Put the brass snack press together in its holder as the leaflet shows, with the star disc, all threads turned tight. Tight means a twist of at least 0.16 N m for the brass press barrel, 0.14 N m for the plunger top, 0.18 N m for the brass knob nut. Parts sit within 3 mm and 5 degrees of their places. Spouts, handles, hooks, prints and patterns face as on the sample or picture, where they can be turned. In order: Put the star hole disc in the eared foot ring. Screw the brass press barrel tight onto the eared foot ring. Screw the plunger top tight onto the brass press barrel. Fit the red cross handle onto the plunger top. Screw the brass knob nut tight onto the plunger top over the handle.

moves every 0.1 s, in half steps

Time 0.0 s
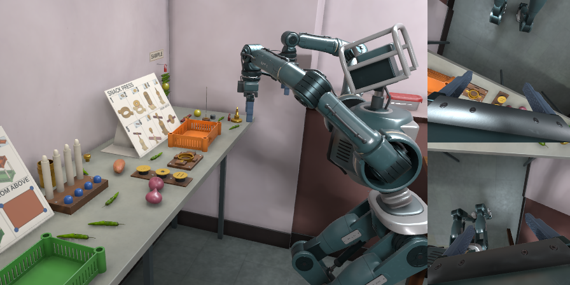C521 R578598665500600500505500600110e651557675 L532601583500600499494499400110e568561519

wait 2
R500502500
Re501492504 L500502500e497490497
Re502486507 Le494484494
Re502482507 Le493480491
Re501482509 Le493480491
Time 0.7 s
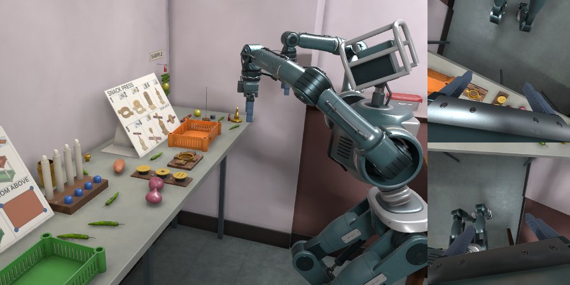C521 R578598665500600500505500600110e652554676 L532601583500600499494499400110e568558518

Re501478509 Le493476491
Re500476511 Le491474490
Re500472511 Le491472490
R499502502e500470511 Le490470492
Re500470511 Le490470492
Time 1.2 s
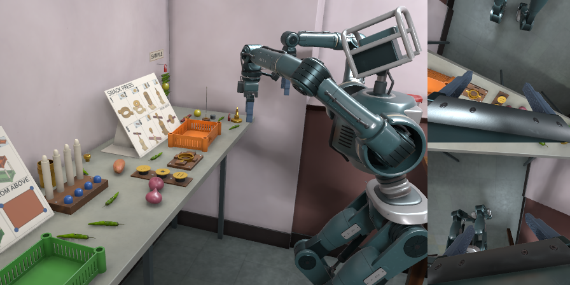C521 R578598665500600500504500600110e652547679 L532601583500600499494499400110e565551516

Re499470510 Le492470493
Re499470510 Le491470495
Re497468509 Le491470495
Re497468509 L503500499e491470495
R498500499e495470509 Le491472497
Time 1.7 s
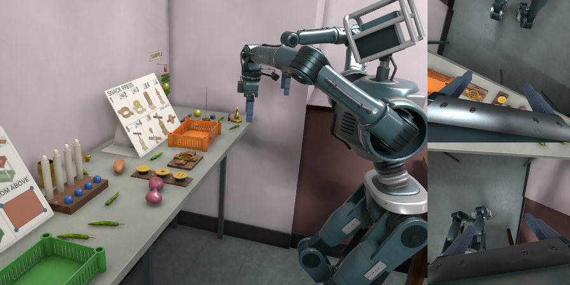C521 R578599665500600500504500600110e651539682 L532601583500600499494499400110e563543514

Re495472509 L500500500e492476497
R500498500e495476507 Le492478499
Re498478506 Le494482500
Re497482503 Le496486499
L500498500
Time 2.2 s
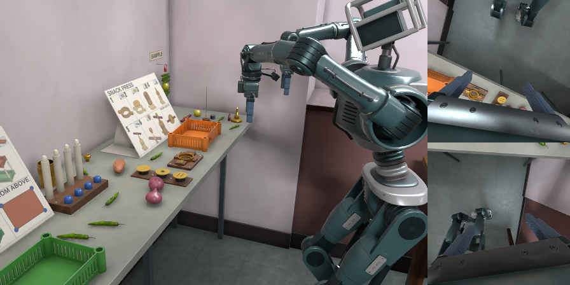C521 R578598665500600500504500600110e650533683 L532601583500600499494499400110e561537514

Re499492502 Le498492499
hold
hold
R500500500
hold
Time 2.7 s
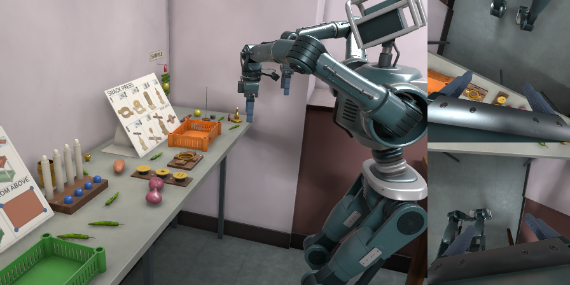C521 R578598665500600500504500600110e650532684 L532601583500600499494499400110e561536514

hold
hold
B504501497
B513504491
B523507484
B533510477
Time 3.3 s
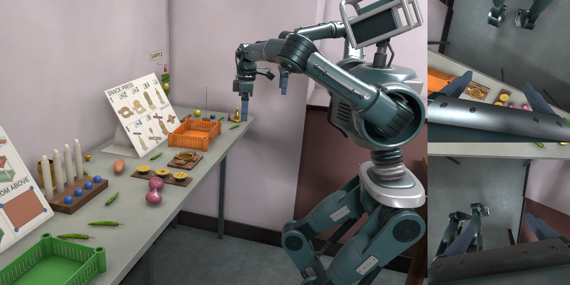C521 R575598666500600500508500600110e648532682 L527601585500600499491499400110e554536515

B541512471
B549514466
B555516461
B560517458
B564517455
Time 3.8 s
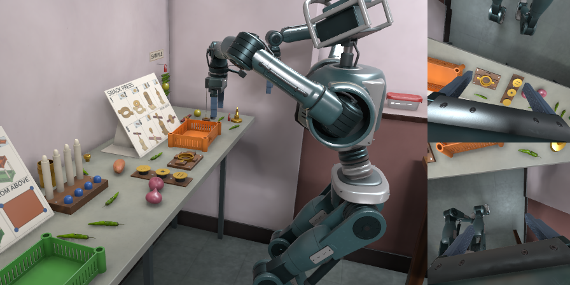C521 R560598669500600500521500598110e636532675 L501601595500600499477499403110e521536522

L500500500 B566518454
B566518453
B565518454
B563517455
B559516459
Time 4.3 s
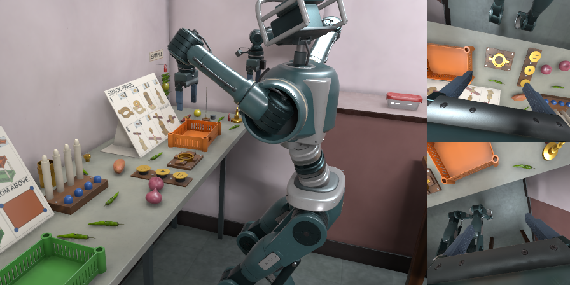C521 R544598675500600500538500593110e620532669 L473601613500600499461499408110e480536537

B553515463
B546513467
B538511472
B530509479
B521506486
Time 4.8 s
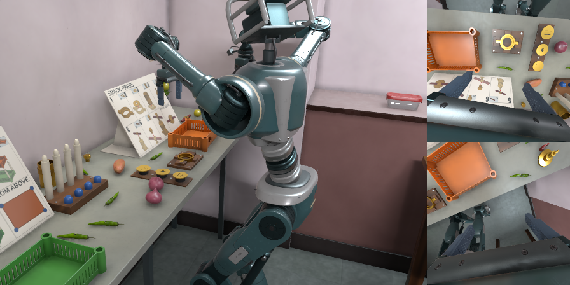C521 R534598681500600500547500588110e608532666 L457601626500600499451499413110e454536551

B510503493
hold
hold
hold
hold
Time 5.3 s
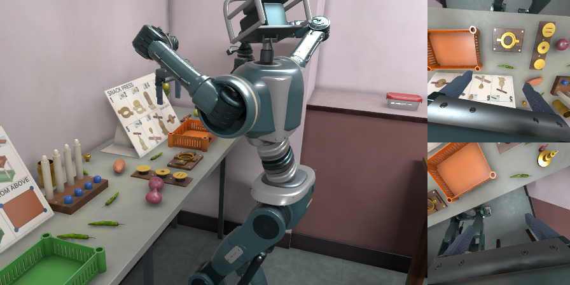C521 R534598681500600500548500588110e607532666 L457601627500600499451499413110e452536553

hold
hold
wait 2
R502502501497504501500e507512505
R504504501494506504500e514526509
R503508503494508506500e518538515
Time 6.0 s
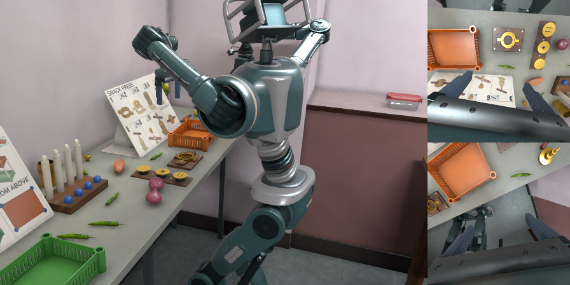C521 R534599681498600497550503586110e608534667 L457601627500600499451499413110e452536553

R501510503491510507500e519546519
R500514500489512507500e519558524
R497516497487510506500e515568529
R489520494487510508500e505578534
R480520491485508507500e497582537
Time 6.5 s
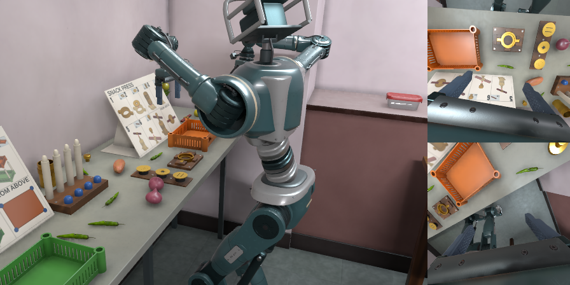C521 R533603681490599487558517580110e612551674 L457601627500600500451499413110e452536553

R473520486485504505500e483584541
R466518482489502502500e468576542
R459514479491500501500e455574543
R454510475492496499500e440566544
R449504476497492497500e430556541
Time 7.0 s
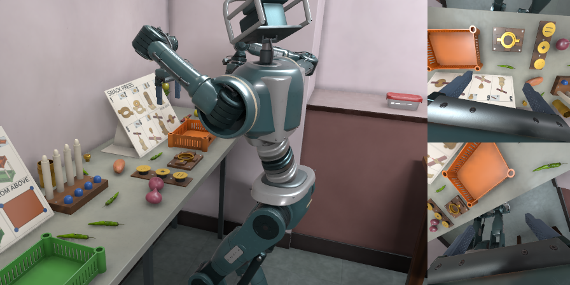C521 R522607675489597477557525578110e603571685 L457601627500600499451499413110e452536553

R448498473501490496500e421540538 Le500498500
R446490472506490496500e418526535
R449484476511492493500e415510530
R453482477515492493500e418498522 Le502498501
R459480479517492495500e424490516
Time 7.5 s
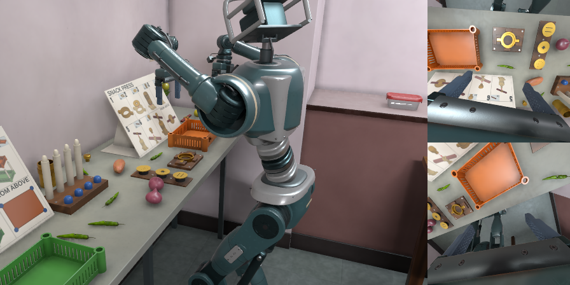C521 R508603668496599485551514585110e581577693 L457601627500600499451499413110e452536553

R464478481517492495500e433484510 Le502498501
R471478486517494495500e443480505
R476480489516496497500e453480502
R482484491511498498500e468482501
R489490494509498499500
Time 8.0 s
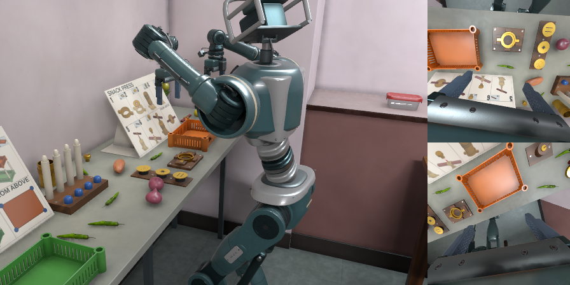C521 R502598665500600498548501588110e566572695 L457601627500600499451499413110e452536553

R495494496
hold
hold
R493504489500500500493e494494500 L487500489500500500491
R487508472500500500485e484484498 L470500477500498500483
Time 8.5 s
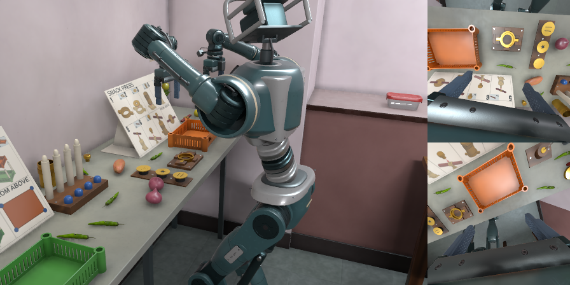C521 R501599663500600500548500588105e564570695 L455601625499600499451499413110e452536552

R472514446500502500500e463480497 L443500457502494501500
R461520423500506500487e437478493 L419500440501488503474
R451526404500510500500e414480486 L401502427502480505500
R447528397500512500493e398484477 L394502422502476507477
R447530392500512500500 L391502419502472507500
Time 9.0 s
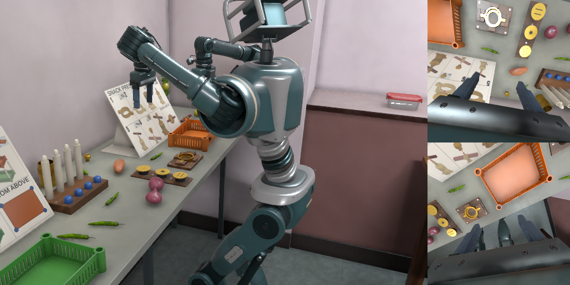C521 R489605640501600501554499584081e546565692 L431601608496600501465499406076e445536536

R445530392499514502493 L391504419502472507500
R445530392497514501500 L390506421501472509500
R445530392497514501492 L389508423501472509500
R447530392500514500500 L389510423501472509500e491514454
R447530392500514500500 L390512421501472509500e492514463
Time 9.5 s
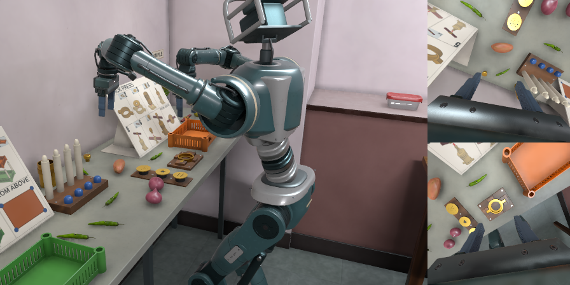C521 R475613611501600501564499577066e516565677 L402603587488599501491500400075e440540520

R447530392499514502500 L392514422501472509500e485530465
R444532393499514502500 L392522422501470509500e482538472
R446538396497514501500 L392532422499470508500
R449546399497514501500 L394540422499470510500
R457566413499514502500 L404556428499468510500e480556495
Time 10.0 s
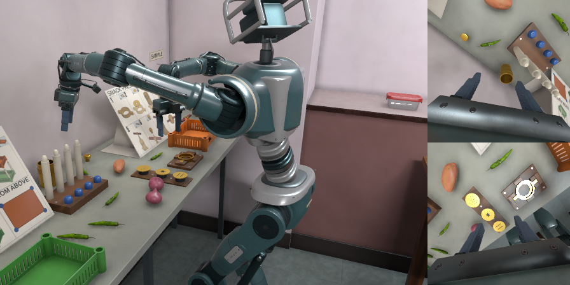C521 R461624584500600500574500568066e496569653 L373611566481598496519500402075e436549514

R462586427500512500500 L414572436499468510500e482560504
R474596453498508499500 L436590452497476508500e487554512
R485592476497506501500 L459594471498484506500
R492570493 L481576487499492504500
R497544497 L492550497
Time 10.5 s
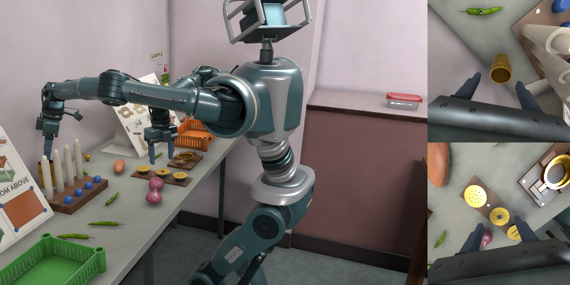C521 R456645574500600500578500563066e491580641 L361633556478597491535499406075e432563516

R500520500 L499524502
R499506502
hold
hold
R500500500
Re499494497
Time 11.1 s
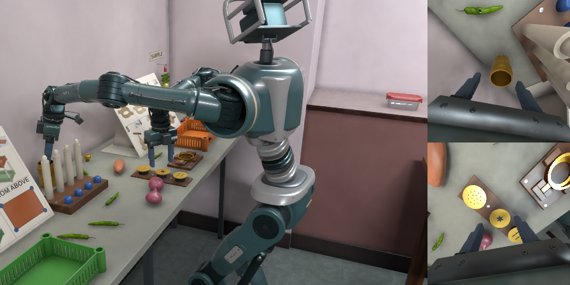C521 R456647574500600500578500563066e491582641 L361635556478597491535500406075e432565517

hold
hold
hold
hold
R504512499
R505524498
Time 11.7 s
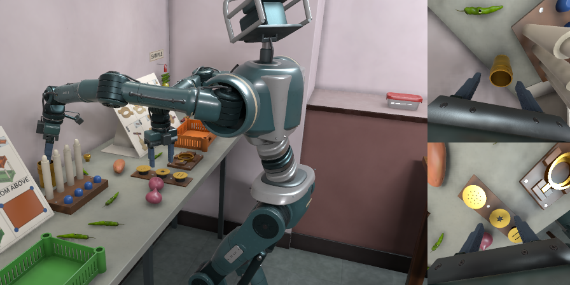C521 R456648574500600500578500563066e491582640 L361635556478597491535500406075e432565517

R505532498
R503532499
R500526500
R500518500
hold
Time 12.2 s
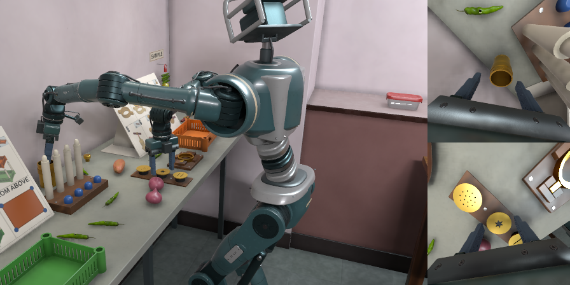C521 R457655574500600500578500563066e491586640 L361635556478597491535500406075e432565517

R500502500
hold
R500500500502500501475
hold
R500500500500500500500
hold
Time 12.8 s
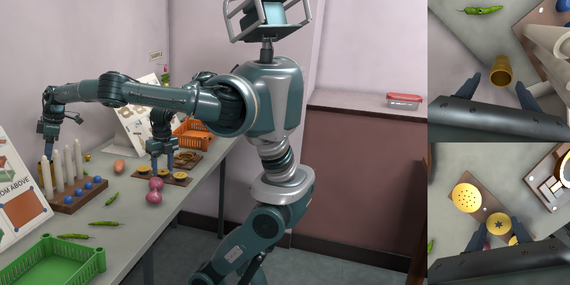C521 R457655574500600500578500563052e491586640 L361635556478597491535500406075e432565517

hold
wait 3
R500482500
R502464505
R511450523500498500500
R523448544500496500500e514464550
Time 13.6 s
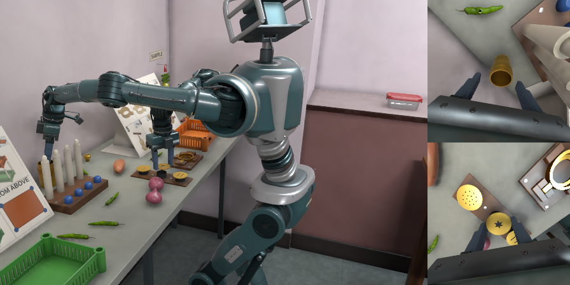C521 R458649576500600500577500563051e492583642 L361635556478597491535500406075e432565517

R539458577500496500500e531468581
R553476603500494500500e549476602
R559486616501494498500e566484612
R557492609501494498500e571488599
R547514589e563500575
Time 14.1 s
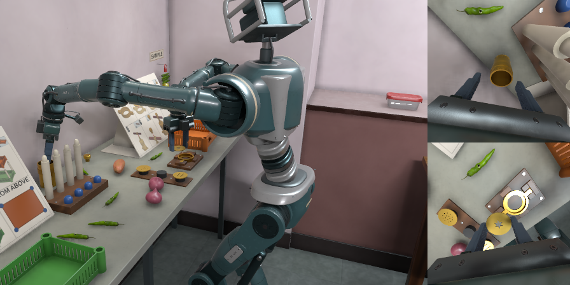C521 R471642601499600500574501567051e506576668 L361634556477597491535500406075e432565517

R533536563501496498500
R516542533
R506540513
R501524503
R500508500
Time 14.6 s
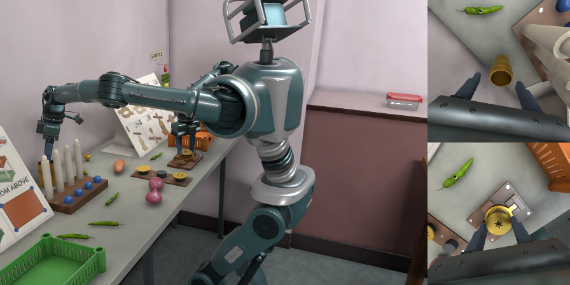C521 R476651610500600500573500568051e512581674 L361635556478597491535500406075e432565516

hold
R500500500
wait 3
R499508502500496500500 L499512497
R499516504500492500500 L496524494
R499516504 L493542489
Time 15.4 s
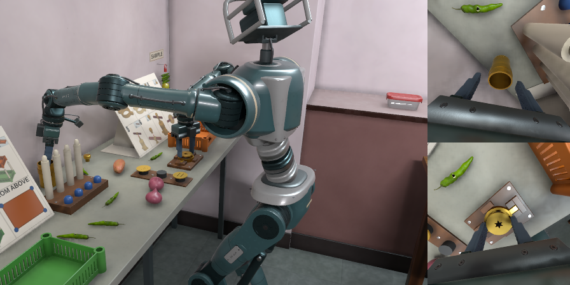C521 R476653610500600500570500571051e512582674 L360638555478597491535500406075e432567517

R499512502 L491550488
L494548492
R497502501500500500510 L498534499
R499500502500500500509 L500522500
R500500500 L500514500
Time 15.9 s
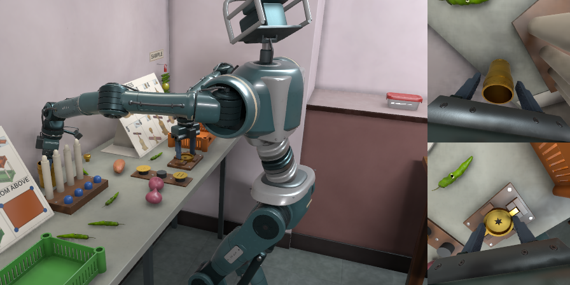C521 R475654611500600500570500571060e513582674 L359648554478597491535500406075e431573518

hold
L500502500
L500500500500500500471
hold
hold
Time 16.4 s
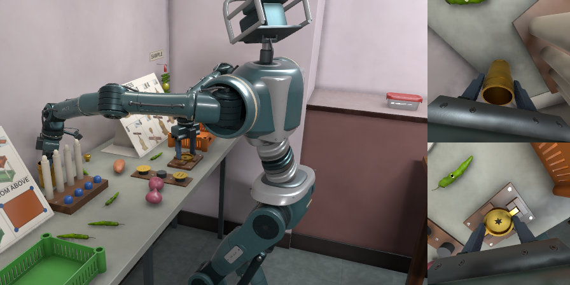C521 R475654611500600500570500571060e513583674 L360648554478597491535500406057e431573518

hold
hold
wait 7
R500486500 L500486500
R502468505502498501508 L501468503
R510442520 L507436515502498501500e503456497
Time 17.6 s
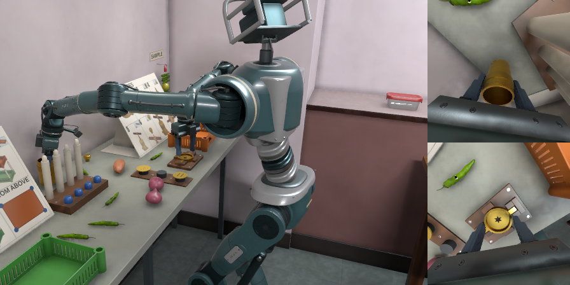C521 R476650611500600500570500572065e513581675 L360644554478597491535500406057e431572517

R521426541500496500516 L520414533502496501500
R532424571498494499500 L540412556500494500500
R540434592500492500500e591460560 L557430578498492499500
R544446605500492500500e605466556 L574452590498492499500
R549456608501490498500e615478551 L585468589500492500500
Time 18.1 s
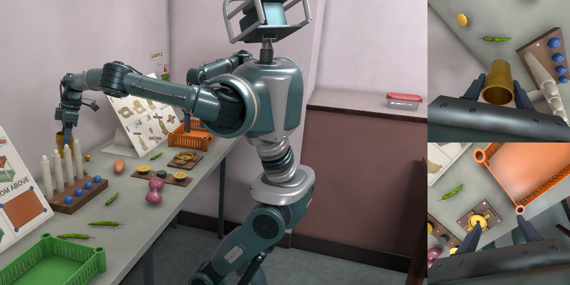C521 R485632633500600500565500576077e532570688 L374627573478597490541500409057e433558521

R550464611501490498500e623488543 L597480581500492500500
R549470613500490500500 L604484573500492500500
R550474615500490500500 L614488561501494498500
R551478613501490498500 L619488548501494498500e513466511
R549480613503488499500 L623490535501494498500e515464512
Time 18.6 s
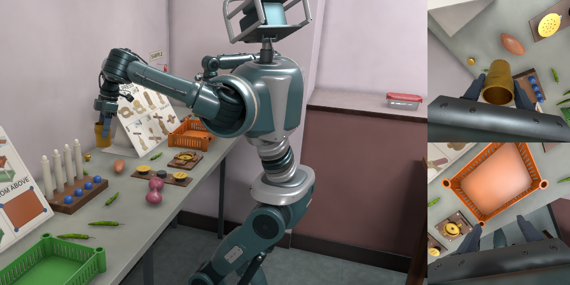C521 R499625664500600499558500582077e565570695 L403623589478597489547500411057e436550526

R550484615503488499500 L626492527501494498500e516464514
R550488617500490500500 L627494524501494498500
R550490617500490500500 L627494524501494498500
R552494618501490498500 L627498524498494499500
R550498615503490499500 L625500525498494499500
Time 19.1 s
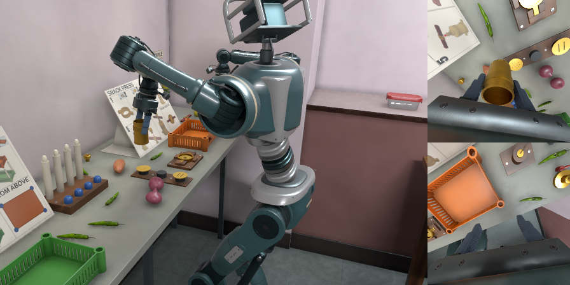C521 R512622695500600499550500587077e586573692 L437622596479597487551500414057e440542532

R549502615502488501500 L625506531501494498500e526480560
R550504615500488500500 L625510538501494498500
R550508617500490500500 L621520543500494500500
R550514617502490501500 L613530546498494499500
R547522614502490501500 L591548543
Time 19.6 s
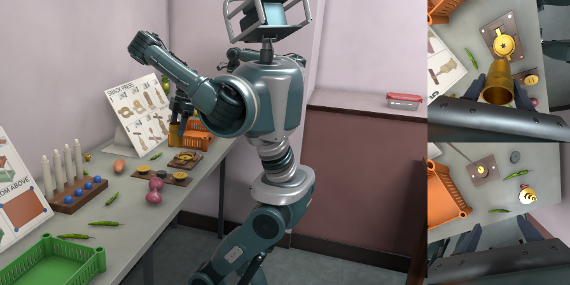C521 R526624726500600499541501591077e592574690 L468628606479597486555500417057e448540552

R545530611502492501500 L568560535501498498500
R538546596502494501500 L539554520e518528545
R528556576e474500508 L514538507e509516522
R516550546503498499500 L502518501
R503536520
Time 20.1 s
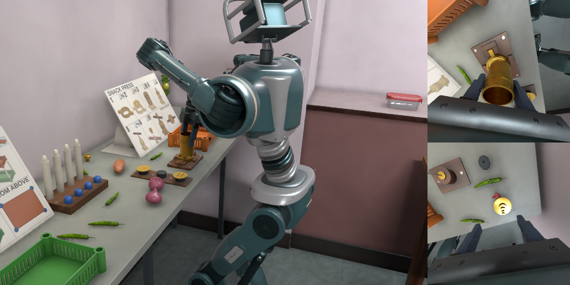C521 R535636745500600500538500593077e587575692 L475639610480597486556500417057e453546563

R499522504
hold
R498500499
L500498500
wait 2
L495504502
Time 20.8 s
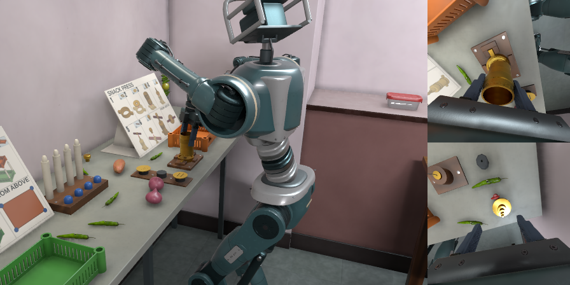C521 R535638746500600500538500593077e587575692 L475639610480597486556500417057e452547563

L492510504502500501500
L492514504
L497514501
L500510500
L500506500
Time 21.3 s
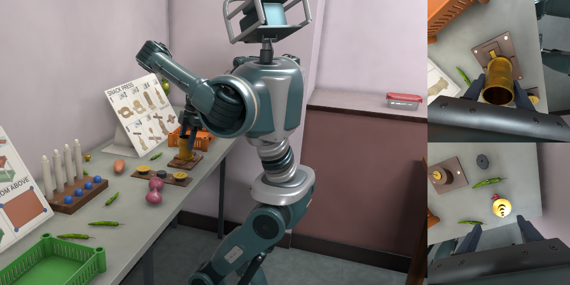C521 R535638746500600500538500593077e587575692 L474642611480597487556501417057e452549563

hold
hold
L498502499
L498504499500506500500
L498506499500540500500
L497506501501576498500e493496489
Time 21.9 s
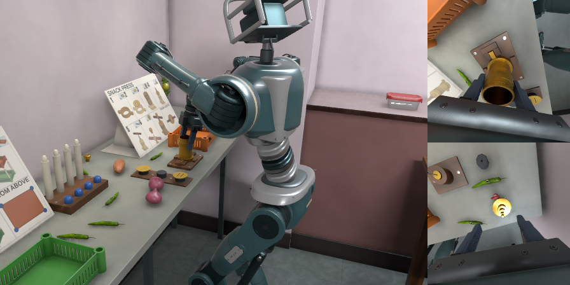C521 R535637746500600500538500593077e587575692 L474642611478597490546501411057e452549563

L497506501501604498500
L499506502500616500500
L499506502500620500500e477498464
L499506502501620498500e478496460
L501506503503622499500
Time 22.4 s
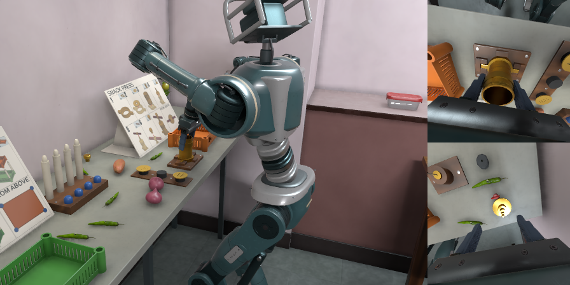C521 R535638746500600500538500593077e587575692 L474643612480597512449500414057e447547555

L502504501503622499500e474506455
L502504501503614499500
L504504501503610499500
L504504501503604499500e478520467
L504504501503602499500
